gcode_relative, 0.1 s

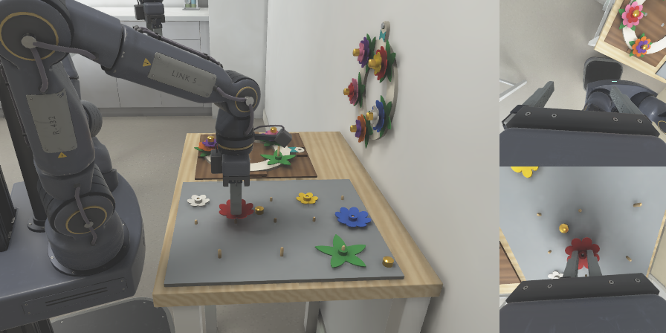R 342 -268 50, 0 0 -100, -31 -95 0, 16. L 298 278 252, 0 0 -100, 0 -100 0, 110. Base. Camera 127 -875 473, 33 82 -47, 93 -37 1

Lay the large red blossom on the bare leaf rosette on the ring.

T1 G91 G1 X11.1 Y11.9 Z5.1 A0.0 B0.0 C0.0 S15.9
